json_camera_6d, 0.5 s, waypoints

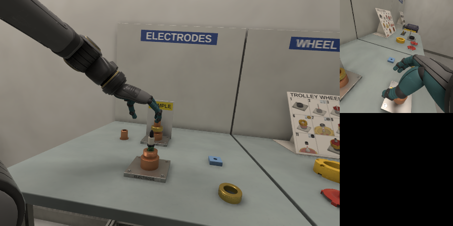R -73 11 449, 7 74 67, 98 9 -20, 56, tips 13 6 105, 20 71 105, 5 77 105. Base. Camera 1087, 9 -98 -17
{"arm": {"position": [-0.073, 0.011, 0.449], "rotation": [0.209, -0.665, 0.717, 0.976, 0.090, -0.201], "gripper": 0.056, "thumb": [0.013, 0.006, 0.105], "index": [0.020, 0.071, 0.105], "middle": [0.005, 0.077, 0.105]}, "base": [0.000, 0.000, 0.000]}

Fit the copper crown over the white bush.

{"arm": {"position": [-0.122, 0.001, 0.531], "rotation": [-0.446, -0.473, 0.760, 0.870, -0.028, 0.493], "gripper": 0.043, "thumb": [0.013, 0.011, 0.105], "index": [0.020, 0.066, 0.105], "middle": [0.005, 0.068, 0.105]}, "base": [0.000, 0.000, 0.000]}
